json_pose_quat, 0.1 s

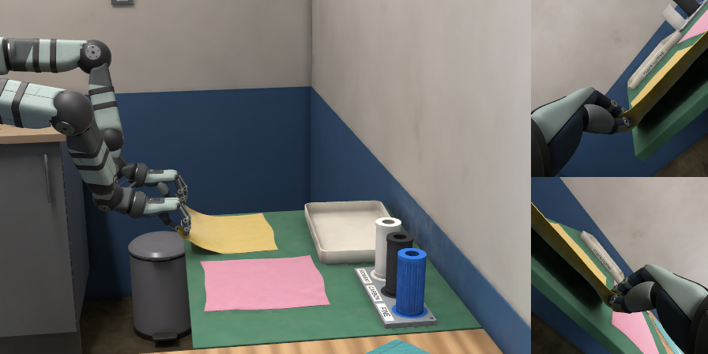R 585 -99 61, 53 0 -85, 85 1 53, 0, tips 12 33 105, 18 41 105, 4 40 106, -10 38 102. L 583 110 61, 53 0 -85, -85 -1 -53, 0, tips 13 -33 105, 19 -41 105, 5 -40 106, -10 -38 102. Base. Camera 564 -1960 780, 11 95 -30, 99 -12 -1
{"right": {"position": [0.585, -0.099, 0.061], "rotation": [0.199, 0.677, 0.682, 0.194], "gripper": 0.000, "thumb": [0.012, 0.033, 0.105], "index": [0.018, 0.041, 0.105], "middle": [0.004, 0.040, 0.106], "ring": [-0.010, 0.038, 0.102]}, "left": {"position": [0.583, 0.110, 0.061], "rotation": [0.194, -0.682, 0.677, -0.198], "gripper": 0.000, "thumb": [0.013, -0.033, 0.105], "index": [0.019, -0.041, 0.105], "middle": [0.005, -0.040, 0.106], "ring": [-0.010, -0.038, 0.102]}, "base": [0.000, 0.000, 0.000]}

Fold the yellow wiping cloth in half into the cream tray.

{"right": {"position": [0.583, -0.099, 0.076], "rotation": [0.195, 0.678, 0.683, 0.189], "thumb": [0.015, 0.051, 0.097], "index": [0.016, 0.032, 0.101], "middle": [0.004, 0.032, 0.102]}, "left": {"position": [0.582, 0.110, 0.076], "rotation": [0.188, -0.684, 0.678, -0.194], "thumb": [0.014, -0.053, 0.097], "index": [0.016, -0.029, 0.099], "middle": [0.004, -0.033, 0.103]}}
